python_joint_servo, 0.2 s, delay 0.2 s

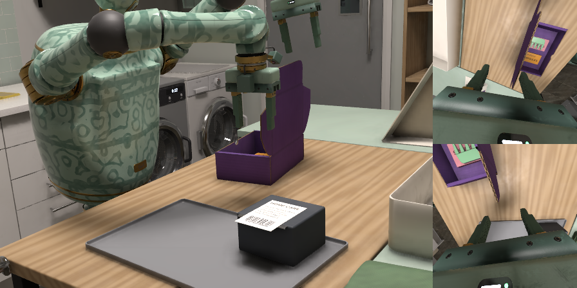R joints 124 21 -111 73 -96 102 -73, 582 -126 180, 0 2 -100, 100 -2 0, 66. L joints 137 7 -115 49 -94 113 -90, 616 100 326, 17 0 -99, -98 1 -17, 66. Torso joints 266. Base. Camera 1077 -1191 459, -47 84 -26, 88 47 -6
right.servo_j([2.172, 0.359, -1.929, 1.274, -1.684, 1.789, -1.279])
right.gripper.move(0.066)
left.servo_j([2.396, 0.123, -2.001, 0.863, -1.642, 1.977, -1.576])
left.gripper.move(0.066)
torso.move(0.266)
base.move(0.000, 0.000, 0.000)

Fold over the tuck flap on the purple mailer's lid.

right.servo_j([2.172, 0.360, -1.929, 1.275, -1.684, 1.789, -1.279])
right.gripper.move(0.025)
left.servo_j([2.372, 0.127, -1.995, 0.879, -1.644, 1.945, -1.549])
